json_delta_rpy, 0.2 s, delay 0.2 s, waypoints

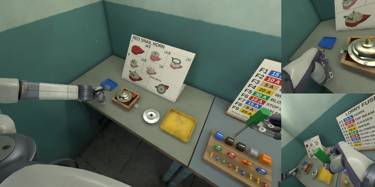R 475 -220 261, 8 95 -31, 100 -8 0, 11, tips 15 28 124, 15 64 125, 7 45 63, -10 43 56, -22 42 51. L 501 445 14, 12 -17 -98, -82 -58 0, 4, tips 17 -33 106, 18 -61 108, 6 -43 74, -10 -40 66, -21 -39 59. Base. Head 24 48. Camera 122 32 644, 61 27 -74, 41 -91 0

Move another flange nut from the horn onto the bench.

{"right": {"position": {"x": -0.1, "y": 0.4, "z": 0.5}, "rotation": {"roll": 0.0, "pitch": 0.0, "yaw": 0.1}, "grip": 0.00, "thumb": {"thumb_x": 1.3, "thumb_y": 12.1, "thumb_z": -3.5}, "index": {"index_x": 1.9, "index_y": -12.2, "index_z": -3.5}, "middle": {"middle_x": 0.0, "middle_y": 0.0, "middle_z": -0.1}, "ring": {"ring_x": -0.1, "ring_y": 0.2, "ring_z": -0.1}, "little": {"little_x": 0.4, "little_y": 0.0, "little_z": -0.1}}, "left": {"position": {"x": 10.5, "y": -19.9, "z": 69.6}, "rotation": {"roll": 0.1, "pitch": -0.3, "yaw": -0.2}, "grip": 0.05, "thumb": {"thumb_x": 0.0, "thumb_y": -0.1, "thumb_z": 0.0}, "index": {"index_x": -0.2, "index_y": 0.2, "index_z": -0.1}, "middle": {"middle_x": 0.0, "middle_y": 0.1, "middle_z": 0.1}, "ring": {"ring_x": -0.1, "ring_y": 0.0, "ring_z": -0.4}, "little": {"little_x": -0.6, "little_y": -0.3, "little_z": -0.4}}, "head": {"pan": -0.1, "tilt": 0.0}}
